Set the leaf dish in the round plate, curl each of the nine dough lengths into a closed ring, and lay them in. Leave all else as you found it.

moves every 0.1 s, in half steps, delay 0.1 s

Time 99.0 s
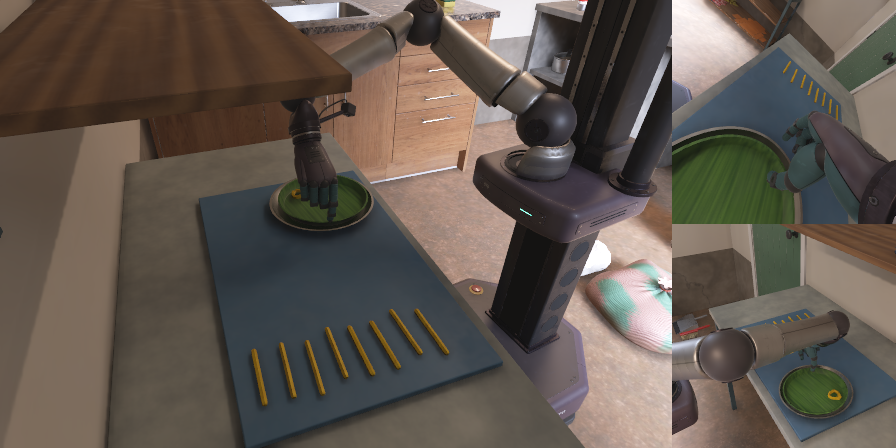C537 R493629441500600500535500406034t515513625i515581626m506544574r490540566l479539559e546554520

R570498381t500499500i500499500m500500501r499500500l500500501
R570498381t500506500i500495500m500499500r500500499l500500499
R570498381500498502500t500502500i500502500m500500501r500500501l500500501
R570500383i500501500
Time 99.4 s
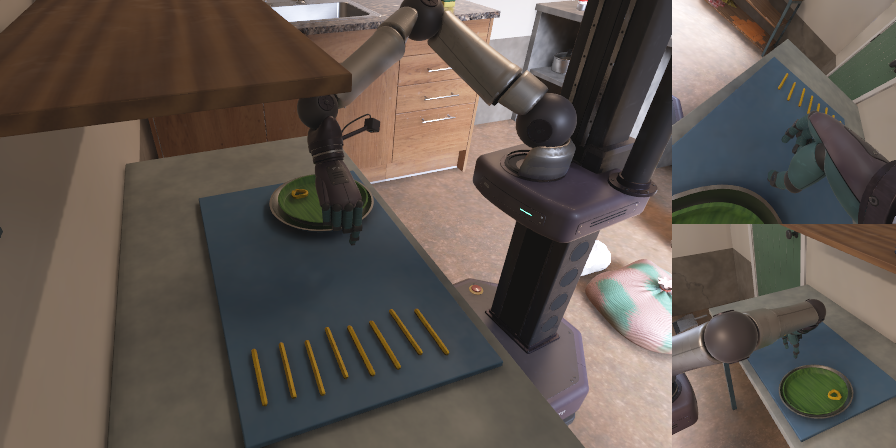C537 R504629422500600501536500407030t515515625i515576625m506543574r490540565l479539559e544550512

R570500383
R570500383498498500500e476488431
R572500383e477492425
R570502383
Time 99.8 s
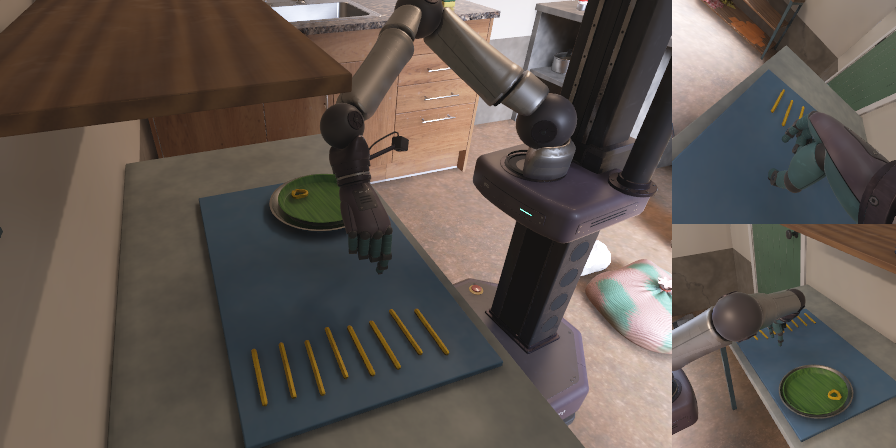C537 R517629399500600501537501407030t515515624i515578625m506544574r490540566l479539560e539546498

R572506383
R570512384
R567518388
R553524410
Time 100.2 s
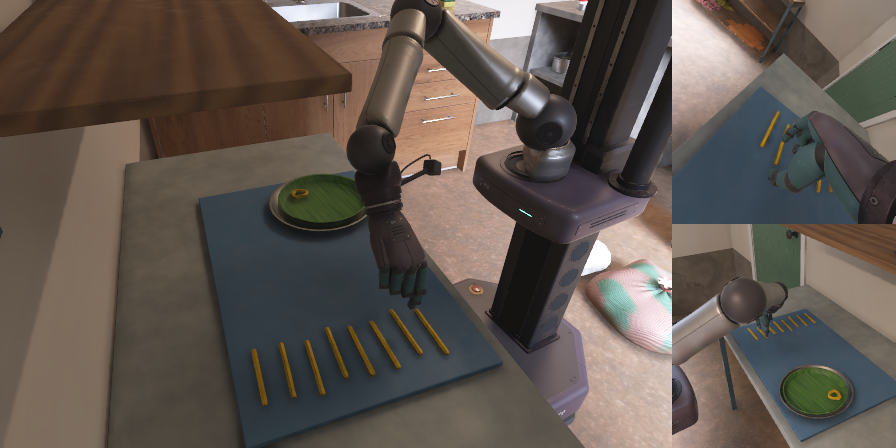C537 R528631380500600501537501407030t515515624i515578625m506544574r490540566l479539560e536544482

R540528436
R522528465
R511522486
R503514496500498500500
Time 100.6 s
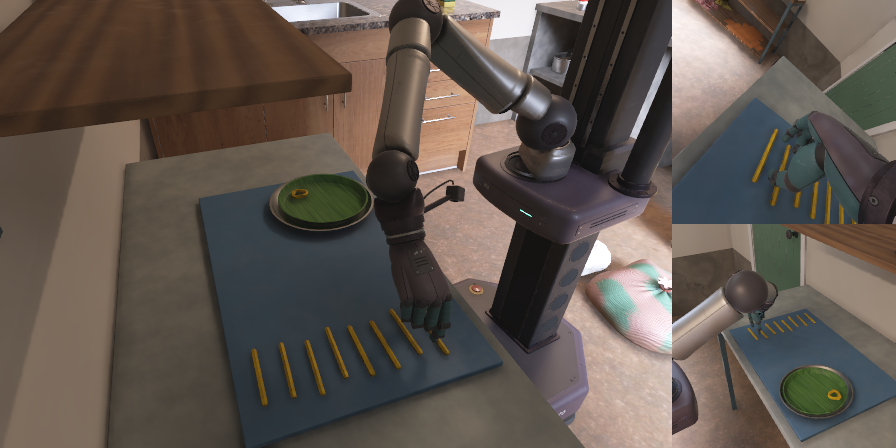C537 R533635371500600501537500407030t515515624i515578625m506544574r490540566l479539560e535545474

hold
hold
R502498502
hold
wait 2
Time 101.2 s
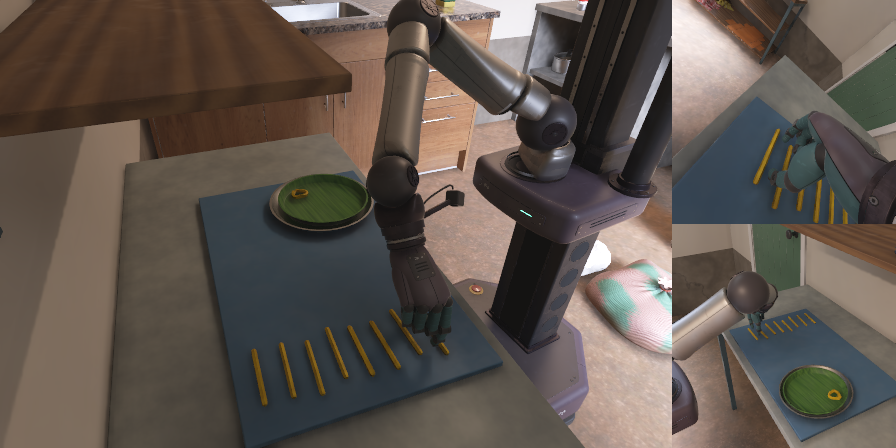C537 R534636371500600501538500408030t515515624i515578625m506544574r490540566l479539560e534546473

hold
R499498504
hold
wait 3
R500506500500502500500t500488500i500512500
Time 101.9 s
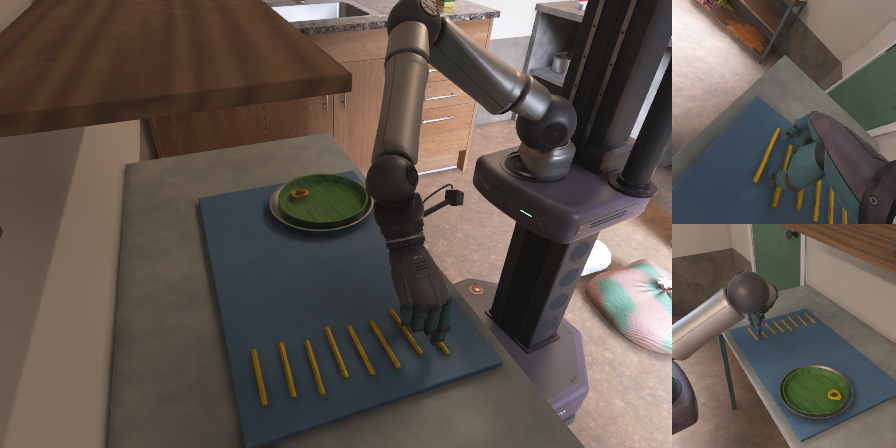C537 R533636371500600501538500408030t515515624i515578625m506544574r490540566l479539560e534546473

R498510500t500485500i500515500
R500514500
R504512503
R513508506
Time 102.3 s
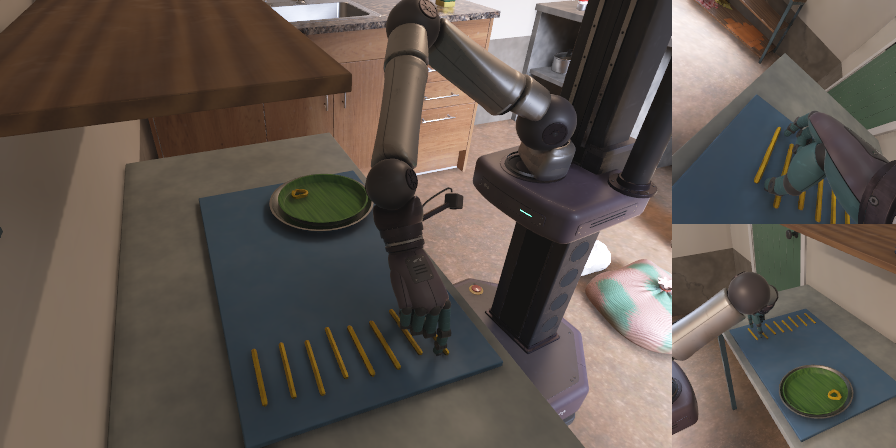C537 R533638371500600501537500407052t515501624i515592625m506544574r490540566l479539560e534547473

R520504512
R526500513
R530498514
R528498511
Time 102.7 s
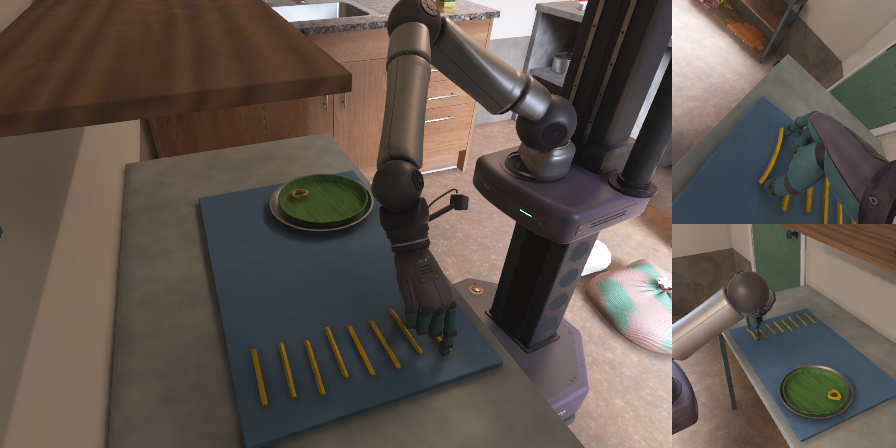C537 R536639373500600501537501407053t515500624i515593625m506544574r490540566l479539560e534546473

R525500511
hold
hold
R504498503
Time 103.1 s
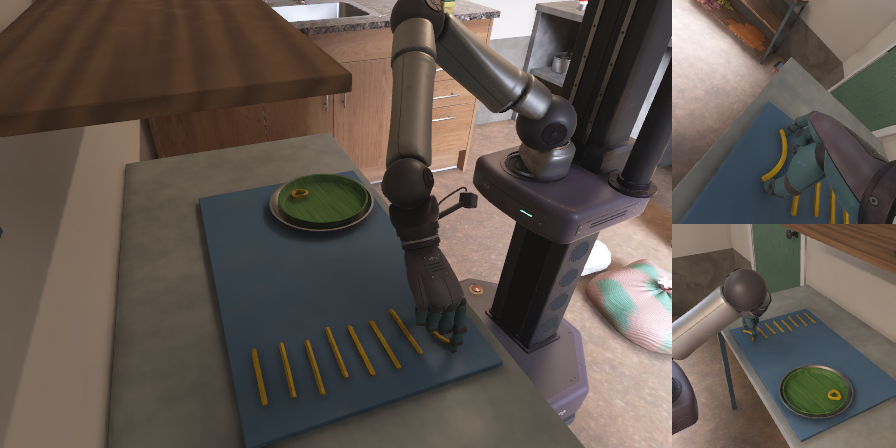C537 R540639374500600501537501407053t515500624i515593625m506544574r490540566l479539560e536544474

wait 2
R511498506498500500500t500513500i500488500
R521498510
R526498511t500512500i500489500
R525498511t500510500i500488500
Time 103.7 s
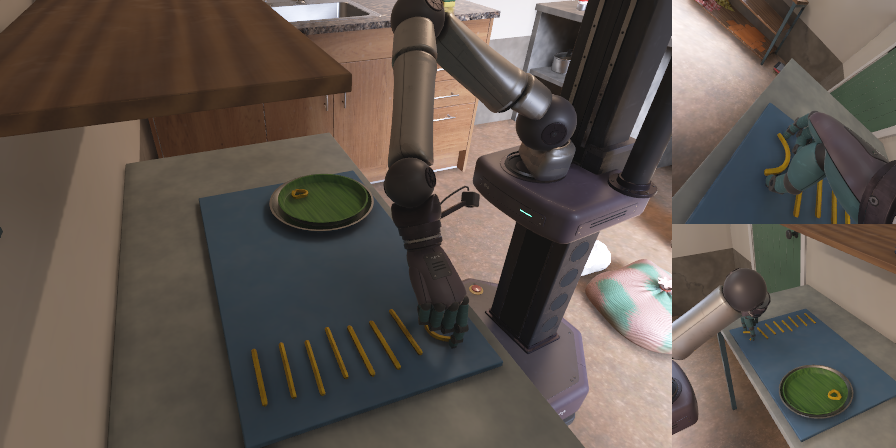C537 R542639375500600500537500407037t515511624i515582626m506544574r490540566l479539560e536543475

R523498510t500510500i500488500
R517498507t500509500i500488500
R513498506t500509500i500488500
R508498503t500510500i500494500
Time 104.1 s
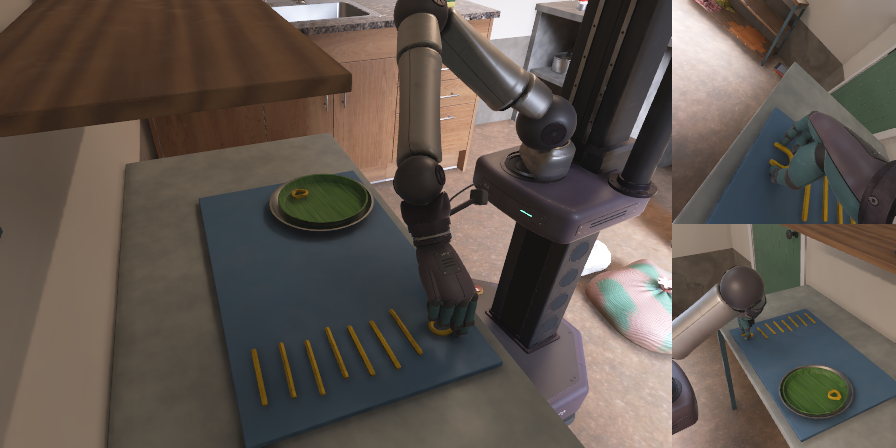C537 R545639376500600500537500407021t515521624i515570626m506544574r490540566l479539560e537542476

Rt500501500i500497499
Rt500500499i500497499m500500499r500500499l500500499
Rt500499500i500496500
Rt500501500i500497500r500500498
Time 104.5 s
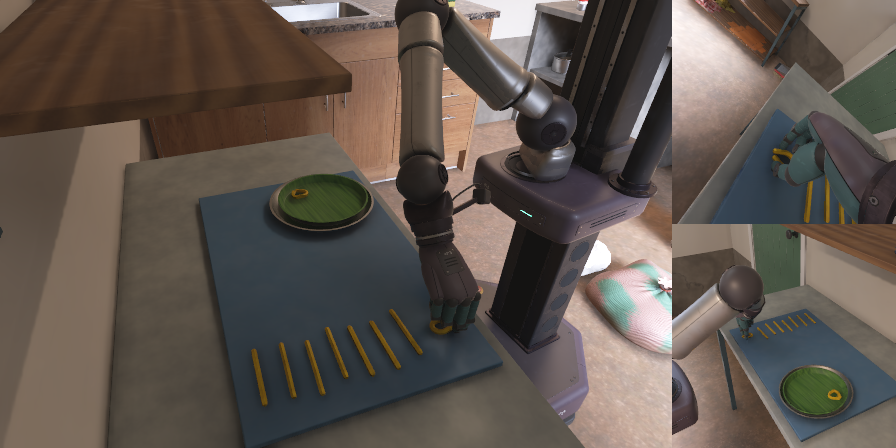C537 R546639376500600500537500407012t515527624i515562625m506544574r490540566l479539560e538541476

Rm500500499
Rt500502500i500498500l500500499
hold
hold
Rt500502500i500498500
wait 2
Rt500502500i500498500
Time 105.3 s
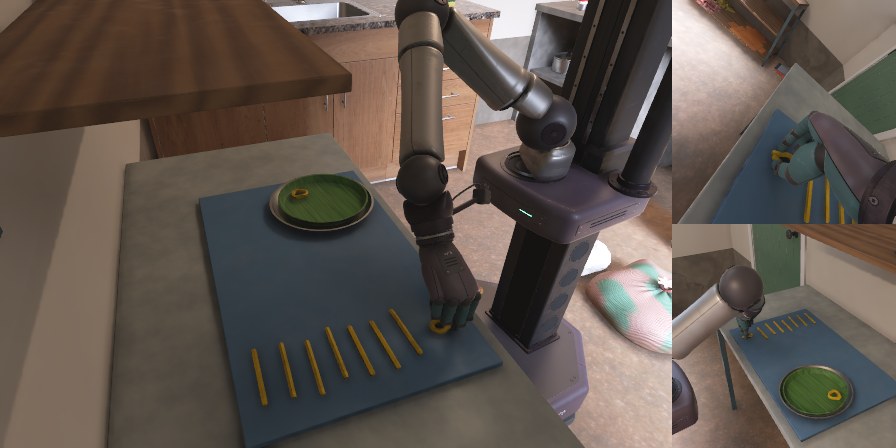C537 R546639376500600500537500407005t515530624i516557626m506544572r490540564l478539558e538541476

hold
hold
Rt500502500i500498500
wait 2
Rt500502499i501498499
hold
Rt500502500r500500501
hold
R502494502t499499501i499502501m500500501l501500501
R504486503500502502500t499489501i498514502
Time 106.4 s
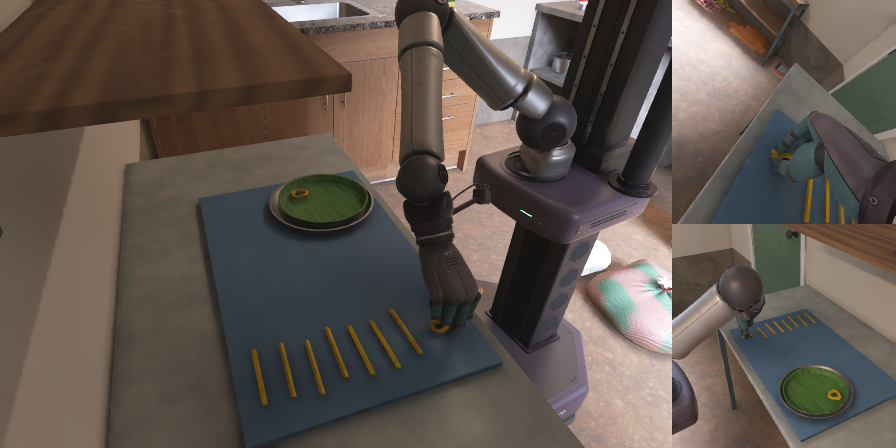C537 R546639376500600500537500407001t515533625i517555625m506544572r490540565l478539558e538541476

R502482500500524502500t500479500i498526501m500500501r500500501
R498484500500564500500t500477499i499527499m500500501l500500501
R494490497500588500500
R492492499500588500500
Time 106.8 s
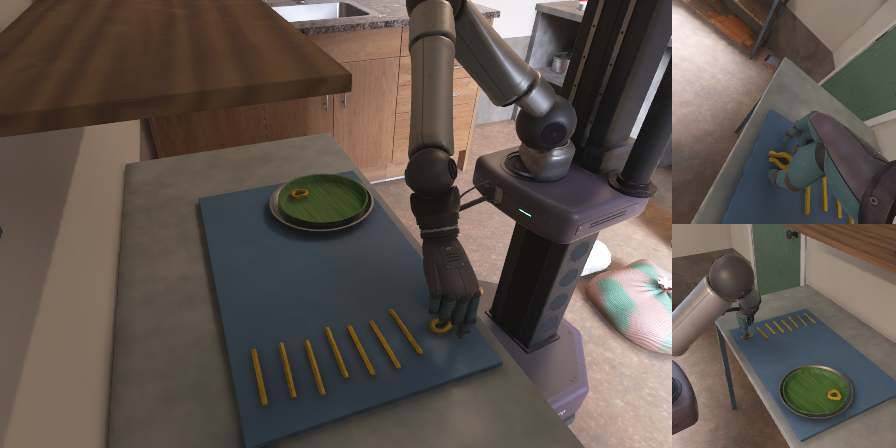C537 R546637376500600500518500402036t515512625i515581626m506544574r490540566l479539559e542535475

R490494498500574502500
R490496498500564502500i500501500
R492496499500560502500
R494496499498556502500
